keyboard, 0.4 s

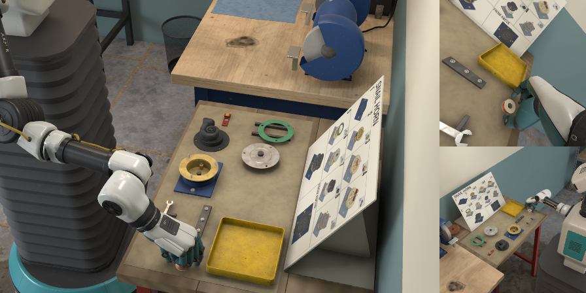R -82 990 776, 5 100 -2, 98 -5 -20, 28, tips 15 17 124, 15 77 126, 6 43 74, -10 40 66, -22 39 60. Base. Camera 1010, 0 65 76, 100 0 0

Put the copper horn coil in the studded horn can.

> x9 thumb 0 6 0 index 0 -6 0
